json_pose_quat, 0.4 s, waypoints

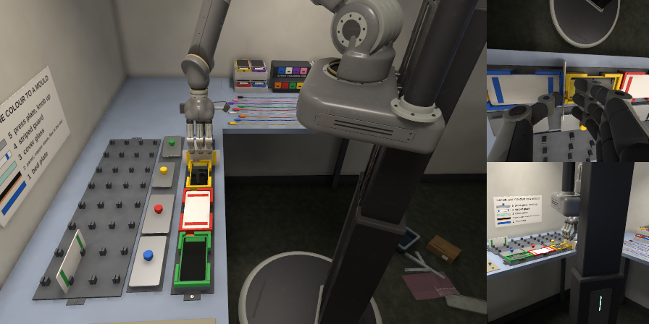R 504 -66 84, -7 16 -98, -38 91 18, 19, tips 0 -23 176, 30 20 178, 0 19 178, -30 19 178. Base. Camera 82 784 712, 24 -77 -59, -95 -32 4
{"arm": {"position": [0.504, -0.066, 0.084], "rotation": [0.018, 0.196, -0.977, -0.086], "gripper": 0.019, "thumb": [0.000, -0.023, 0.176], "index": [0.030, 0.020, 0.178], "middle": [0.000, 0.019, 0.178], "ring": [-0.030, 0.019, 0.178]}, "base": [0.000, 0.000, 0.000]}

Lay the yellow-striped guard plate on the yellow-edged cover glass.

{"arm": {"position": [0.505, -0.069, 0.071], "gripper": 0.005, "thumb": [0.000, -0.018, 0.176], "index": [0.030, 0.012, 0.178], "middle": [0.000, 0.010, 0.178], "ring": [-0.030, 0.010, 0.178]}}
